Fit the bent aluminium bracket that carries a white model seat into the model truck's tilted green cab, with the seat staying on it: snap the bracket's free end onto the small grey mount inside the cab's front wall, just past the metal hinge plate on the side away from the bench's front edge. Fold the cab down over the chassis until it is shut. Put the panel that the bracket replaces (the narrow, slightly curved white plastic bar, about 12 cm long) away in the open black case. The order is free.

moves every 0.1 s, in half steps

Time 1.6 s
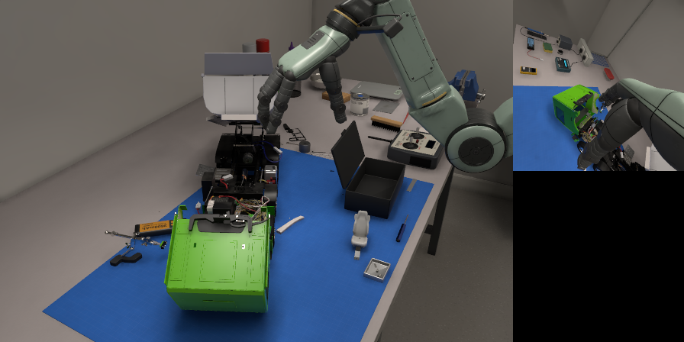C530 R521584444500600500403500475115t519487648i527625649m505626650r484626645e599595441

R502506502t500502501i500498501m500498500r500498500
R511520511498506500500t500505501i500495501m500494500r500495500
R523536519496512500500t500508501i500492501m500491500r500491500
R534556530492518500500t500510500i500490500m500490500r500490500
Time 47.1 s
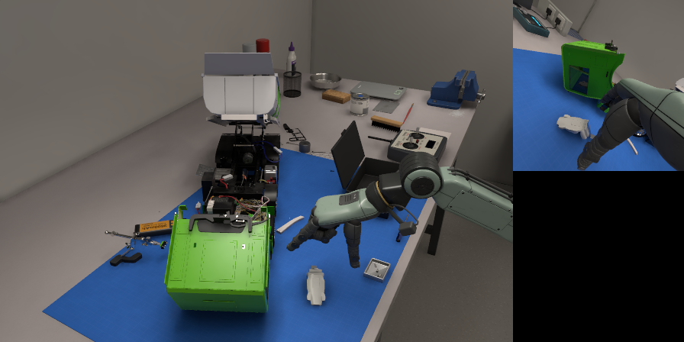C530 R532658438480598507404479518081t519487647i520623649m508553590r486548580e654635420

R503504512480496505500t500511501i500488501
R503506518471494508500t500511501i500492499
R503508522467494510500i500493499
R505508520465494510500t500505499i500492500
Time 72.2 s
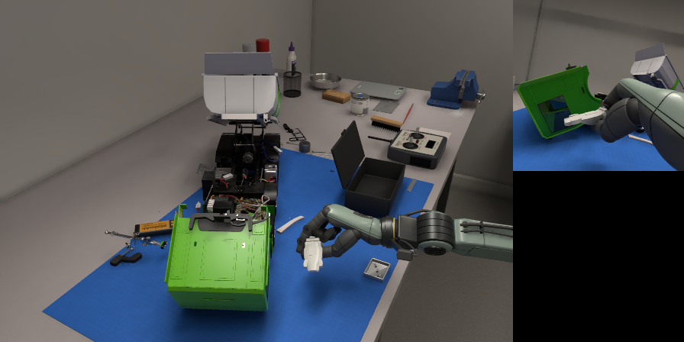C530 R522657439425566495443439555000t523550645i523564647m508555574r486551567e669638417

R505520484504506502500t503521492i504477490
R505522486504506502500t503515495i503483493
R505522484506506502500
R505524482506506502500t503516494i503481492
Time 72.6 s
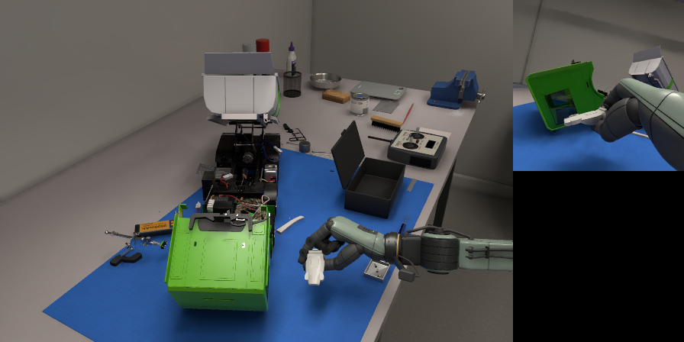C530 R523662435424565501446436555000t523549646i523564648m508555575r486551567e670638416

R507524484506508502500
R507524482506506504500
R503514486504504504500i500480491
R500506494
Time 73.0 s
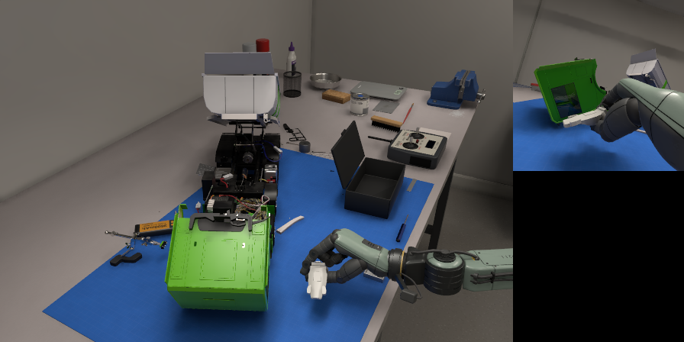C530 R524666432422562507450432555000t523549646i523564648m508554575r486551567e670638416

hold
Ri503482492
hold
hold
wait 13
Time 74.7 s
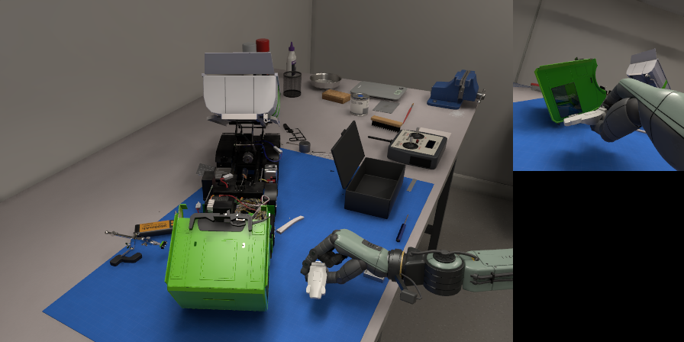C530 R524666432422563506450433555000t523549646i523564648m508555575r486551567e670638416

R500504502502500494500
R498508504503500486500
R496510506505502482500
R494514506505502478500t501516494
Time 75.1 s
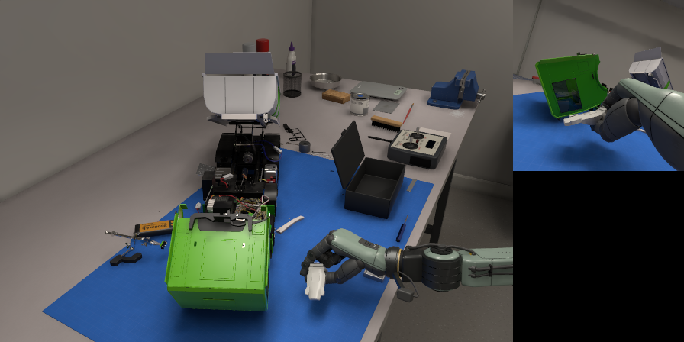C530 R524668433428569508445436553000t523549646i523564648m508555575r486551567e669638416

R494518504505500476500
R494518506506498474500t502518493i504480491
R496516504505500478500t501516494i503481492
R498516502505500486500t502519492i504478490
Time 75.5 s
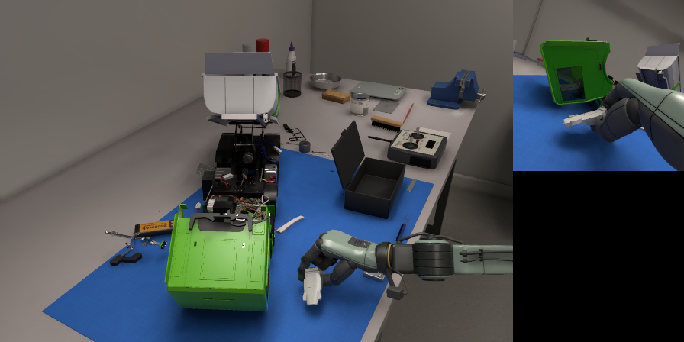C530 R523672434441580511434444551000t523549646i522564648m508555575r486551567e665638416

R500516502502500492500t502518493i504480491
R500514502t502516494i504481492
R500510500
Rt501516494i502481491
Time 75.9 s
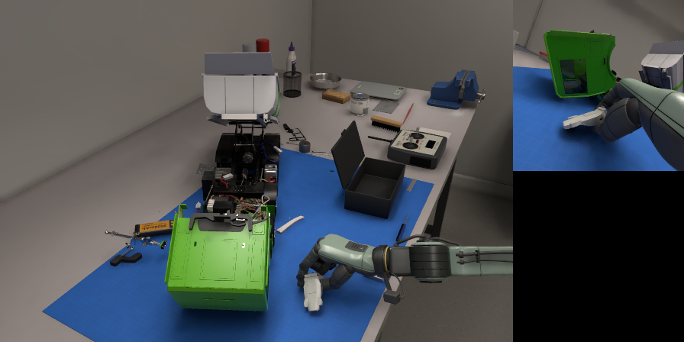C530 R523676435444582512433446551000t524549646i529563648m508555575r486551567e664637416

Ri498480490
hold
hold
R500502500t504517493i502482492
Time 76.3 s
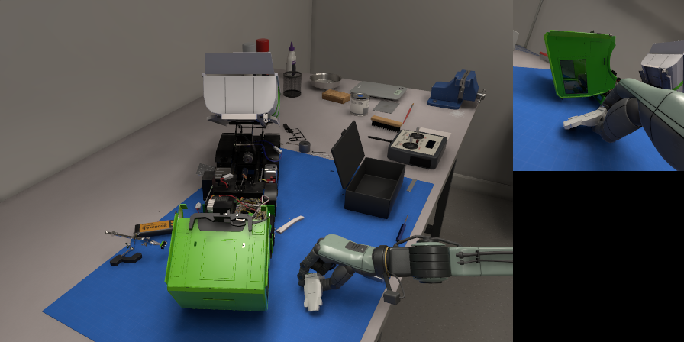C530 R523676435444582512433446551000t521549646i523562647m508555574r486551567e664637416

R500502500t503511496i502490496
R500500500t501502499i501498499m500500501
R502498500t500499500i499500500
R502496498
